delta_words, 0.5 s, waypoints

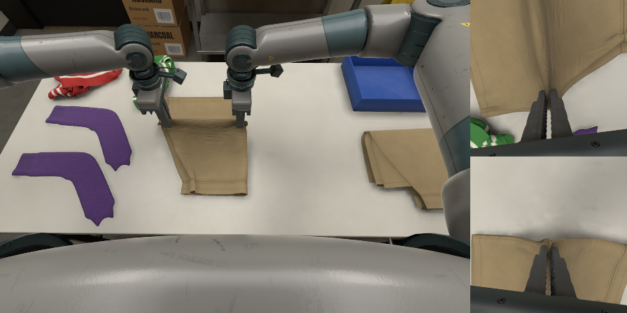R 16 570 408, 0 100 0, 1 0 -100, 7. L -211 569 409, 0 100 -1, 1 -1 -100, 7. Base. Head 0 63. Camera 1456, 0 89 45, 100 0 0

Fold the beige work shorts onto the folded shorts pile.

R right 3 up 73 near 43 tipaway 1 close 2 L right 3 up 73 near 42 tipaway 0 close 1 B500499500 E499496
